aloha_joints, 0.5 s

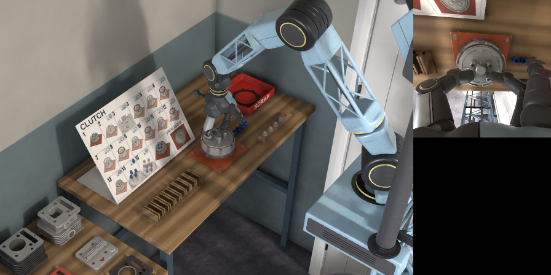R joints -27 30 -29 114 19 41 74, 651 30 93, 0 -3 -100, 4 -100 3, 29, tips 0 -28 156, 30 101 174, 0 24 159, -30 101 174. Torso joints 487. Base. Camera -359 1367 1486, 48 -60 -65, -78 -63 1
[-0.472, 0.527, -0.506, 1.985, 0.332, 0.710, 1.299, 0.19, 0.000, -0.028, 0.156, 0.030, 0.101, 0.174, 0.000, 0.024, 0.159, -0.030, 0.101, 0.174, 0.487, 0.000, 0.000, 0.000]

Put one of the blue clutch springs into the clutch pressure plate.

[-0.257, 0.475, -0.355, 1.980, 0.211, 0.696, 0.678, 0.19, 0.000, -0.027, 0.157, 0.030, 0.125, 0.157, 0.000, 0.025, 0.160, -0.030, 0.122, 0.159, 0.487, 0.000, 0.000, 0.000]
